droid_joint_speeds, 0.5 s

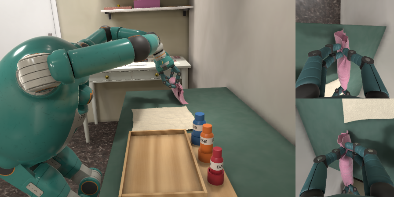R joints 132 5 -79 62 74 -86 -95, 539 213 879, 44 0 -90, -90 -1 -44, 0, tips 0 -6 143, 12 8 145, -12 8 145. L joints 72 106 -42 115 -93 62 38, 535 404 876, 44 0 -90, 90 0 44, 0, tips 0 3 143, 12 -17 145, -12 -11 146. Torso joints 349. Base. Camera 419 -942 1196, -1 95 -32, 100 0 -4

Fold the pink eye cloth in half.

[-0.10, -0.03, -0.19, 0.59, -0.19, -0.03, 0.64, 1.00, 0.000, 0.000, 0.000, 0.000, 0.000, 0.000, 0.000, 0.000, 0.000, -0.35, 0.47, -0.35, 0.57, -0.57, -0.78, 0.60, 1.00, 0.000, 0.000, 0.000, 0.000, 0.000, 0.000, 0.000, 0.000, 0.000, 0.001, 0.000, 0.000, 0.000]
